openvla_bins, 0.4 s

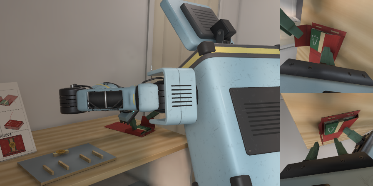R 57 122 1429, -75 59 30, -36 3 -93, 50. L -27 170 1368, 24 78 58, -50 61 -61, 0. Base. Camera 450, 4 -98 -18

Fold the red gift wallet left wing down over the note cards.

127 128 127 129 128 128 117 128 128 128 128 128 128 1 128 128 128
